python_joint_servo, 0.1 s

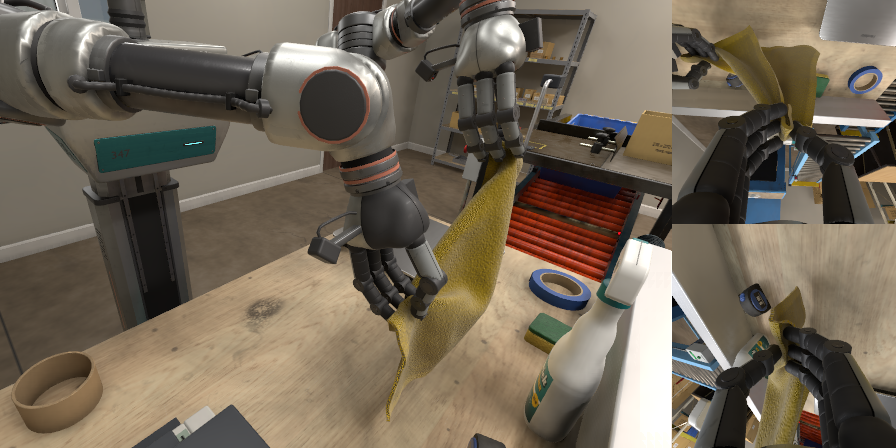R joints 102 5 -108 40 -74 65 36, 783 -18 186, 38 16 -91, -93 7 -37, 4, tips 0 -11 146, 23 8 147, 0 10 147, -23 7 147. L joints 106 11 -74 33 -106 93 111, 783 152 345, 38 0 -93, 0 100 1, 4, tips 0 12 145, 23 -6 146, 0 -10 147, -23 -7 146. Torso joints 711. Camera 912 -320 445, -56 68 -46, 74 67 8
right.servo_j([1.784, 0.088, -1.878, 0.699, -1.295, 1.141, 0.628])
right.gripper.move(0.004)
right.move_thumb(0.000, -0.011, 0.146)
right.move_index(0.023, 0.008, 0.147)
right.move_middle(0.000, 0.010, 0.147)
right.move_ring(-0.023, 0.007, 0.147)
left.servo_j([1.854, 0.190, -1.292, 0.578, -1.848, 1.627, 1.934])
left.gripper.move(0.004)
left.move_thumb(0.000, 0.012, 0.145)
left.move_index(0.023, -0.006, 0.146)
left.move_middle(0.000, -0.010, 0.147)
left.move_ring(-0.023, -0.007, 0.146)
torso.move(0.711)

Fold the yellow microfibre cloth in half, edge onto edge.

right.servo_j([1.784, 0.089, -1.878, 0.700, -1.295, 1.141, 0.629])
right.gripper.move(0.000)
right.move_thumb(0.000, -0.008, 0.144)
right.move_index(0.023, 0.008, 0.146)
right.move_middle(0.000, 0.007, 0.147)
right.move_ring(-0.023, 0.006, 0.146)
left.servo_j([1.854, 0.190, -1.292, 0.579, -1.848, 1.627, 1.935])
left.gripper.move(0.000)
left.move_thumb(0.000, 0.010, 0.145)
left.move_index(0.023, -0.006, 0.145)
left.move_middle(0.000, -0.007, 0.146)
left.move_ring(-0.023, -0.006, 0.146)
